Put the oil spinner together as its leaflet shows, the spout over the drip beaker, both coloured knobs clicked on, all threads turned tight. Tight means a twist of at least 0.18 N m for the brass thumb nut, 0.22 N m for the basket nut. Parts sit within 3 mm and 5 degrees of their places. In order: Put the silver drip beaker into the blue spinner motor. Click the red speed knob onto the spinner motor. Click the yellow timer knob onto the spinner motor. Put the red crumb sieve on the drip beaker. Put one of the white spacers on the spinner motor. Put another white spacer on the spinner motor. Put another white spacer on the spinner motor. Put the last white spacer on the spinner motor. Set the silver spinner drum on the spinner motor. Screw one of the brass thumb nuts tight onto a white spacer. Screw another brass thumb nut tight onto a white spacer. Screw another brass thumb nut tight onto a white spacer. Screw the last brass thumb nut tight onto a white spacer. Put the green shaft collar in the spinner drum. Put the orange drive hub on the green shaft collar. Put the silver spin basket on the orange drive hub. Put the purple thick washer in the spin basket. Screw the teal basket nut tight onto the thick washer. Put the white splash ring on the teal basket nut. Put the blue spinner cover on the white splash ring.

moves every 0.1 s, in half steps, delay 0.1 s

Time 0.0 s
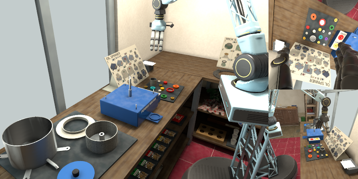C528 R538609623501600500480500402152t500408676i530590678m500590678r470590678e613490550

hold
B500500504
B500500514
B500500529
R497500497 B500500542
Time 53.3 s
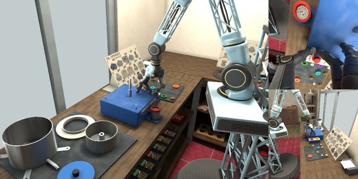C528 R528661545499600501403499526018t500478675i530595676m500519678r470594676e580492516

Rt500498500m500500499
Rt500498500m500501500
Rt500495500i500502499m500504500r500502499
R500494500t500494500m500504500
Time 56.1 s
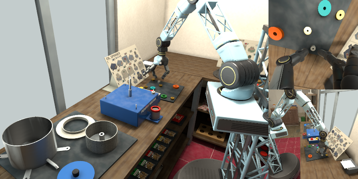C528 R547677637497600500402497522031t500472675i530623659m500526678r470625657e587521571

hold
hold
R500516500t500501500i500502498m500499500
R499534498i500501499m500496499
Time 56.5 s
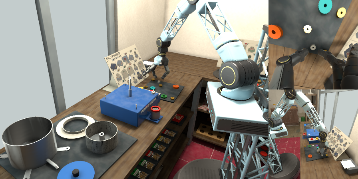C528 R547678638497600501402496522031t500472675i530623659m500526678r470625657e587521571

R499540498t500500501i500502498m500499500
R499530498t500501500m500498499
R500516500t500504499i500501499m500494498r500498502
R502510499t500502500i500503497m500498500r500500499
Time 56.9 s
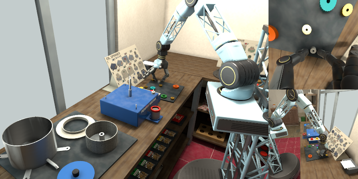C528 R547685638497600501402497522028t500472676i530622660m500524678r470625657e586525574

Rt500504500m500498501
Rt500503501m500499502r500501499
Rt500503501m500497501
Rt500504500m500496500
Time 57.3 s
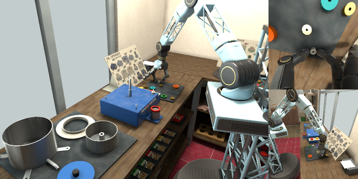C528 R547686638497600501402496522021t500476676i530621660m500520678r470621660e585526574

Rt500505500m500494500
Rt500502499m500497499
Rt500504498i500502498m500493497r500500499
Rt500507497i500497502m500489495r500496503
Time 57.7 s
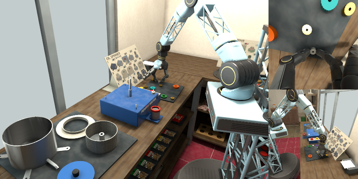C528 R547686638497600501402497522018t500477676i530621660m500518678r470622659e585526574

Ri500494505m500488495r500492506
Rt500508498i500493506r500493505
Ri500495504m500489496r500495503
Ri500495503r500499501
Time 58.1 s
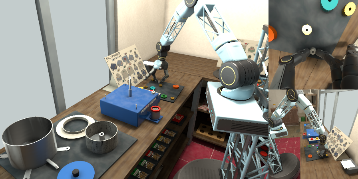C528 R547686637497600501402497522016t500478676i530613667m500517678r470609670e585526574

Rr500501499
R497498499
R497476497
R492452492i500504497r500503498
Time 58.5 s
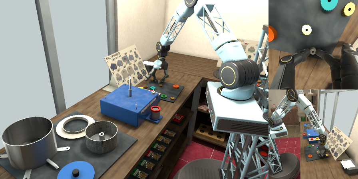C528 R547684637497600501402497522016t500478676i530603673m500517678r470603673e585525573

R473434472500498500500
R450432448
R431436429500496500500
R424442419
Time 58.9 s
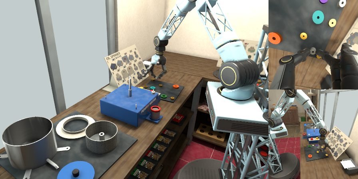C528 R540672630496600501402496521016t500478676i530602674m500517678r470604673e585518566

R420450414499496498500
R419454411499496498500
R418456409498496501500
R420458408498496501500
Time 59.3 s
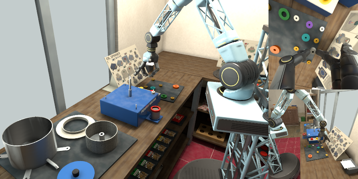C528 R521660609496600501402496518016t500478676i530602674m500517678r470604673e577507548

R420460408
R418460409500496500500
R416462410
R415464412498496501500
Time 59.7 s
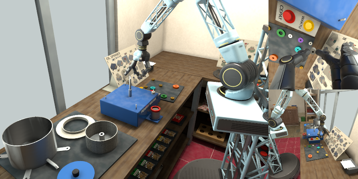C528 R506653592496600502401496515016t500478676i530602674m500517678r470604673e573504539

R413468417497496499500
R415474427
R429484445500498500500
R447492466
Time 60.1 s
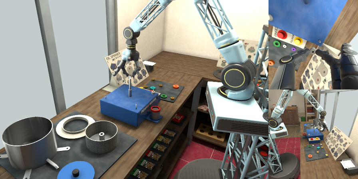C528 R488647575497600501401497513016t500478676i530602674m500517678r470604673e567503530

R471496484498498501500
hold
R497500499
hold
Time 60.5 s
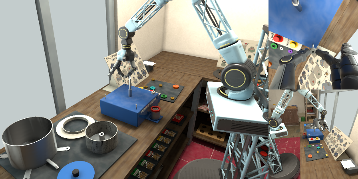C528 R482646572497600500401497513016t500478676i530602674m500517678r470604673e564504528

hold
hold
hold
R500512500501500497500
R498526501500500496500
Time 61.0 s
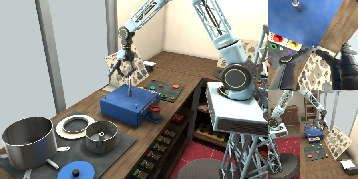C528 R482646572497600500401497512016t500478676i530602674m500517678r470604673e563504528

R496534502500500494500
R496530502500500494500
R500524500
R500516500
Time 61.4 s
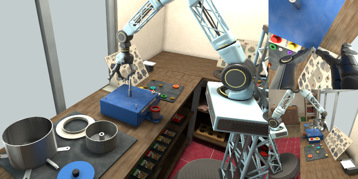C528 R482653572501600500401501512016t500478676i530602674m500517678r470604673e558508530

hold
R500502500
hold
hold
